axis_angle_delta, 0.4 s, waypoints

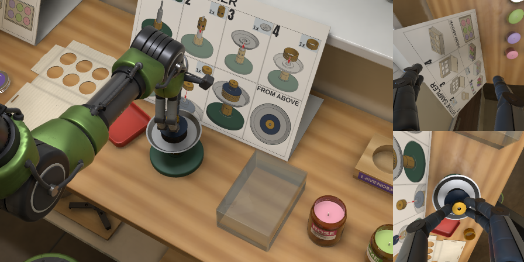R 477 -48 129, -9 -7 -99, -77 -62 11, 22, tips 0 -20 146, 12 19 147, -12 18 146. L 383 547 280, 35 29 -89, -94 11 -33, 126, tips 0 75 145, 12 -74 147, -12 -74 147. Base. Camera 39 -726 1154, 35 48 -80, 77 -64 -4

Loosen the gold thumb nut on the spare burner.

right position: -0.1 0.1 -0.2; rotation: 0.00 -0.01 1.00 46.7; gripper: 0.0; thumb: 0.0 2.8 -1.5; index: 0.0 -2.1 -0.9; middle: 0.0 -2.1 -0.9
left position: 0.0 0.0 0.0; rotation: 0.97 -0.25 -0.01 0.1; index: 0.0 0.0 0.0; middle: 0.0 0.0 0.0
base: 0.0 0.0 0.0
